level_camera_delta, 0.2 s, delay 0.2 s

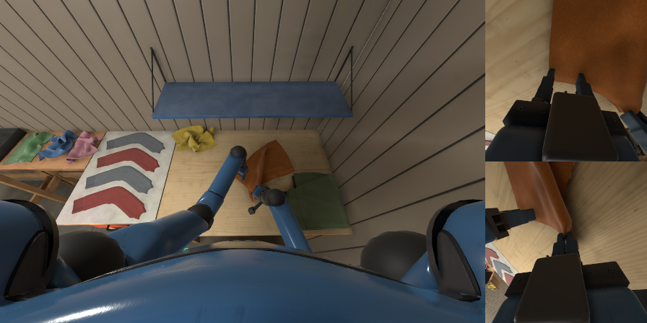R 65 796 297, -27 88 40, 76 45 -47, 7. L -21 827 419, -1 100 0, 78 1 -62, 44. Base. Head 0 58. Camera 848, 0 85 53, 100 0 0

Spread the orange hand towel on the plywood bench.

R500499499500500500501 L500502500500500500500 B500500500
